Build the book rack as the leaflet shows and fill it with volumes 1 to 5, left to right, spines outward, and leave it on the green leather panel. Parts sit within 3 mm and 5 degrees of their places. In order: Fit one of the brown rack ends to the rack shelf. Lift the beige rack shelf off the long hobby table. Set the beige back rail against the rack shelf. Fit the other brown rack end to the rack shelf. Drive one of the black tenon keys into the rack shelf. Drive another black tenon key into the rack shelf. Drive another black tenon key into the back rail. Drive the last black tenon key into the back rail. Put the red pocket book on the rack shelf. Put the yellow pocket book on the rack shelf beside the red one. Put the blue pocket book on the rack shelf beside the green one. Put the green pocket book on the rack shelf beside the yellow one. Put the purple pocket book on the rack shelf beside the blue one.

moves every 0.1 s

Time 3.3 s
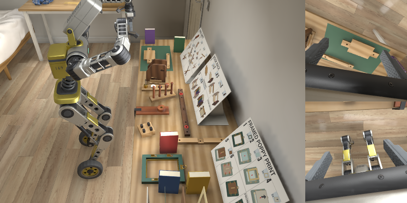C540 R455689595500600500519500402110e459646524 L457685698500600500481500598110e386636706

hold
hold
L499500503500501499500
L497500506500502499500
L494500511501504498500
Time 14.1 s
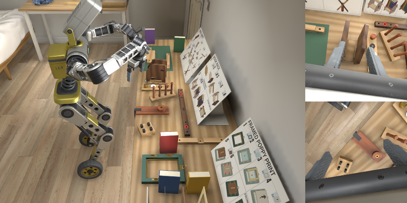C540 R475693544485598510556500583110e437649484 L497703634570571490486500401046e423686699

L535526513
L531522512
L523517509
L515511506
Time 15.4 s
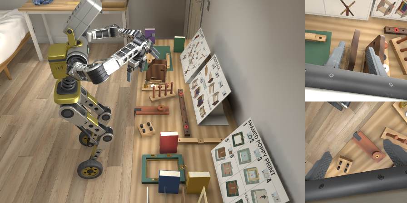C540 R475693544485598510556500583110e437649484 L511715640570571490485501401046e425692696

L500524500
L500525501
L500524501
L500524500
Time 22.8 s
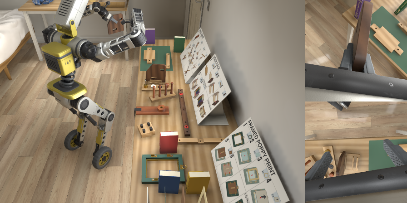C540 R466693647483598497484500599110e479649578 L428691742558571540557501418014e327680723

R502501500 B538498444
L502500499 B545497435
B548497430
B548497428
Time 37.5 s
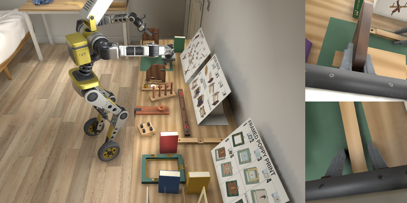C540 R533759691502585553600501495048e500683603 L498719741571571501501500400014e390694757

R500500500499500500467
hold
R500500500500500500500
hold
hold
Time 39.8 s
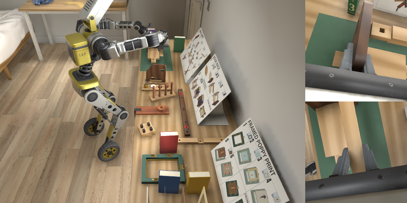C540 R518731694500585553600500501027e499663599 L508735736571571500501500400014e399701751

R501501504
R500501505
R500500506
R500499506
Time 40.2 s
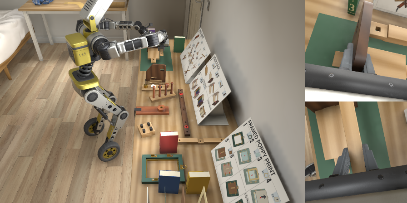C540 R518731697500585553600499501027e499663601 L508735736571571500501500400014e399701751

R500500505
R500500505501500500500
R499500505
R500499506
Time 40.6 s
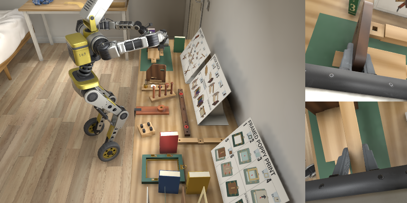C540 R518731699500584554600500501027e499664603 L508735736571571501501500400014e399701751

R500499506
R500499506
R500499505
R500499505
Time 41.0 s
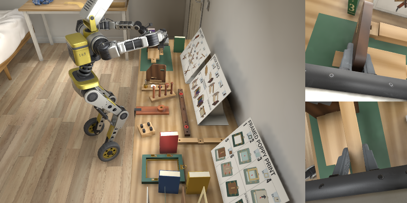C540 R518731701500584554600499501027e499665605 L508735736571571500501500400014e399701751

R500500505
R500500506
R500500506
R500499505
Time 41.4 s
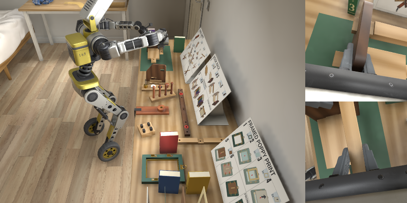C540 R518731704500584554600499501027e499665607 L508735736571571500501500400014e399701751

R500499505
R500499506
R500500506
R500500505
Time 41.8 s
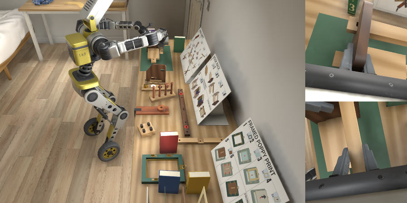C540 R518731706500584554600499501027e498666610 L508735736571571500501500400014e399701751

R500499505
R500499505
R500500505
R500500503
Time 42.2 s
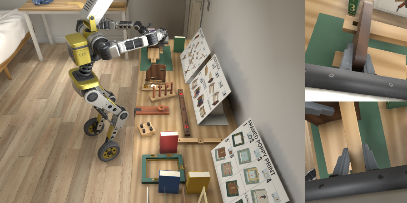C540 R518731708500584554600499501027e498667612 L508735736571571501501500400014e399701751

hold
hold
R500500501500500500521
hold
hold
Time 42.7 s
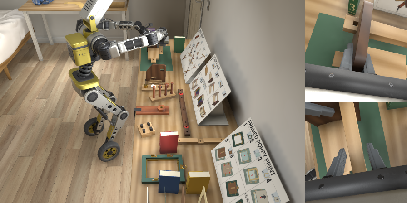C540 R518731708500585553600499501048e498667612 L508735736571571501501500400014e399701751

hold
R500494498e499493499 L500498500499500499500
R500485497
R499476494
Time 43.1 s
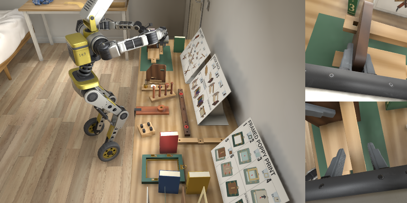C540 R518729708500584554600499501048e497665612 L508735736571571500500500400014e399702751

R498471490499498499500
R498474478496492497500
R494485461492483493500e501485474
R492494446488476490500e501486467
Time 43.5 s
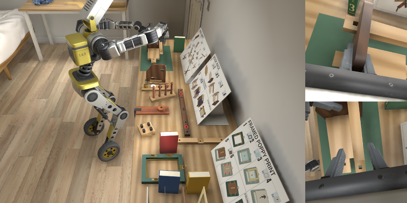C540 R518719701499587550600496509048e498658604 L508735736571570500500500400014e399702751

R490496439486472489500e499487463
R490497436486471488500e497488460
R491497436486470488500e495489461
R491496435485470488500e493491462
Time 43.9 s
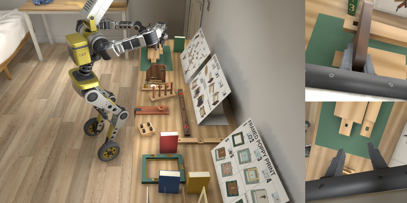C540 R513717672498596530583485554048e496653587 L508735736571570500500500400014e399701751

R492496435485471488500e491493461
R492496436485471488500e489495460
R493496436485470488500e487498459
R493496438486471489500e486503459
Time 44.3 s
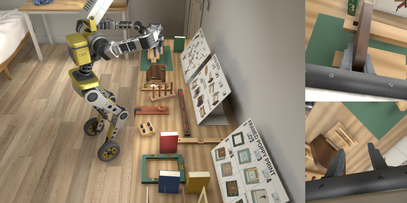C540 R510716649506599512555487583048e492651570 L508735736571570500500500400014e399702751

R494495442486474489500e484504459
R495496452488478491500
R497497465491484494500
R498499479495490496500
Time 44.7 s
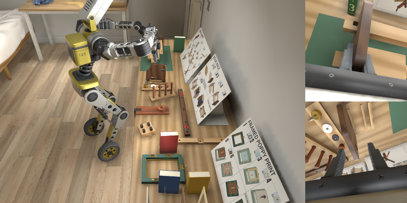C540 R508714625519598498519498598048e486654555 L508735736571570500500500400014e399702751

R499500491
R499500498499499500500
hold
hold
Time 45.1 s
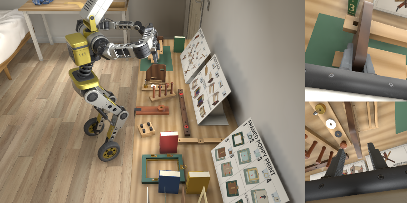C540 R507714623521598497515500599048e485655553 L508735736571571500501500400014e399702751

R498508499
R495516498
R495522498e504515498
R497524499e505517499
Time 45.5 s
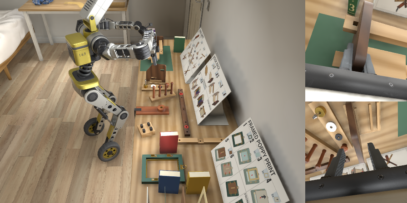C540 R506719622521598497515500599048e486658553 L508735736571570500500500400014e399701751

R499525500e505514501
R500524500e504509503
R500522500
R500519500
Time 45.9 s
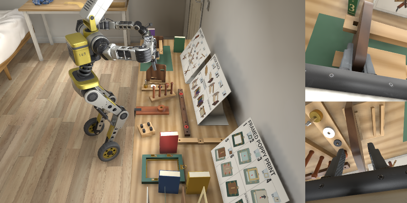C540 R506730622521598497515500599048e488663553 L508735736571570500500500400014e399701751

R499511500
hold
hold
R500499500500500500460
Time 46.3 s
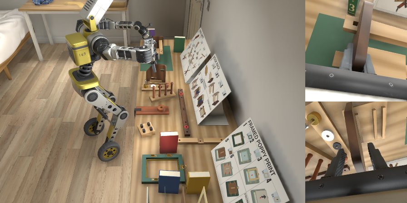C540 R506733622521598497515500599048e488664554 L508735736571570500501500400014e399701751

R500499500500500500460
R500500500500500500460
R500500500500500500481
hold
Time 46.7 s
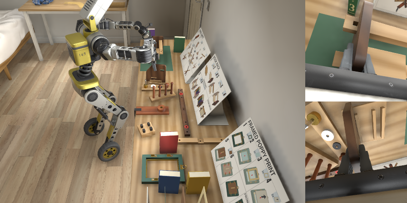C540 R506732623521598497515499599014e488664554 L508735736571570500500500400014e399701751

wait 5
R500501499
hold
hold
R500491499 L494499495498500500500
R500481500 L489499490497500500500
R500471505 L487498488496500500500
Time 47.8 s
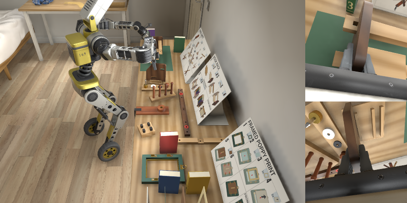C540 R506730622520598497515500599014e488663553 L507735734571571499500499400014e397702752

R499467512500499500500 L489498490496500500500
R498465524500498500500e505477521 L493499494
R498465534500497500500
R497468541500496499500
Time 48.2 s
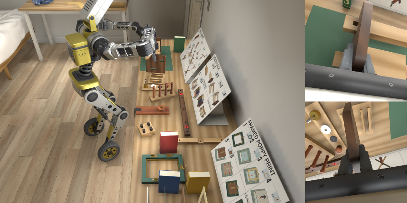C540 R505717629520598497513500599014e489654561 L503735731571571497500496400014e395702753

R496475544500496499500 L500498500
R496492546500496500500
R497510547500495500500e509493546
R497527542500495500500e509501544
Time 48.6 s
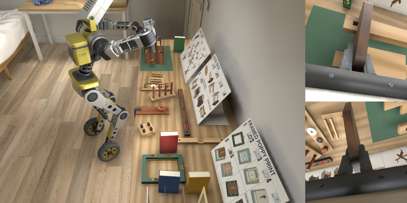C540 R504711651520598498506501600014e493648580 L503735731571571497500496400014e395702753

R497535536500496500500e509510539
R497539531501497500500e508515535
R498537529501497499500e506516532
R499529522e503512526
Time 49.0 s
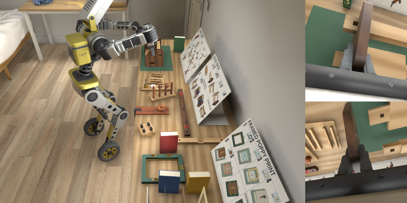C540 R503726665521598499501500600014e497653596 L503735731571571497500496400014e395702753

R499520515500498500500
R500509507
hold
R500499500
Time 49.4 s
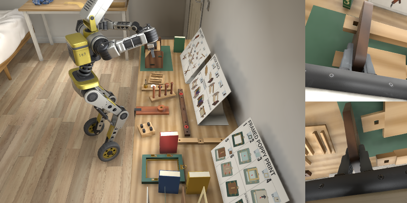C540 R503731670520598500499500600014e497656601 L503735731571571497500496400014e395702753

hold
hold
R499499502
R499499504501501500500
R500499505
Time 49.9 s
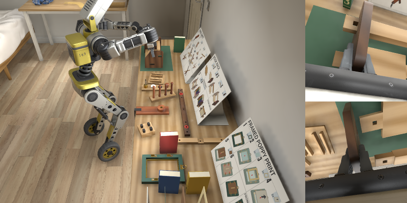C540 R502731671520598500500500600014e497656602 L503735731571571497500496400014e395702753

R500499505
R500498505
R500498505
R500499505
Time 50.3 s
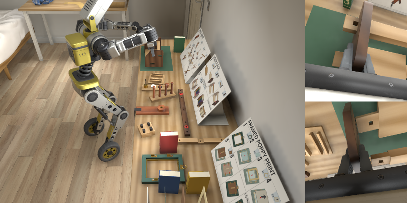C540 R503731673520598500500500600014e497656604 L503735731571571497500496400014e395702753

R499500506
R499499506501500500500
R499499506
R500499507
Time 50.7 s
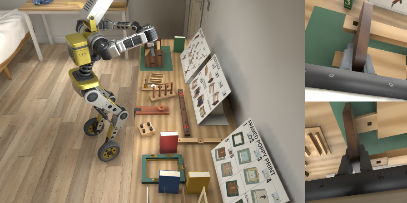C540 R502731675520598499500501600014e497657606 L503735732571571498500497400014e395702753

R500499508
R500498509
R499499499501500500500 L500499499500500500500
R499498497502500500500
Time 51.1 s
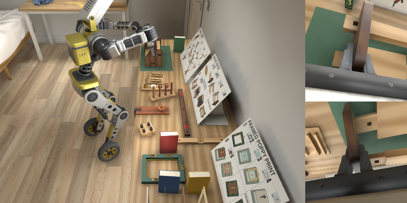C540 R502731675520598499499501600014e496657608 L503735732570571499500498400014e395702753

hold
R500499500 L499499500
hold
hold
hold
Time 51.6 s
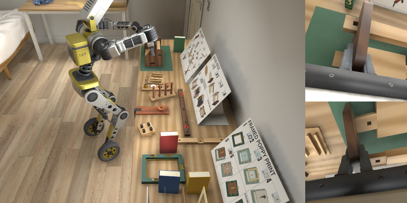C540 R502731675520598500499500600014e497657606 L503735732570571499501498400014e395702753

R499499497502501500500
R499498494
R500498494
hold
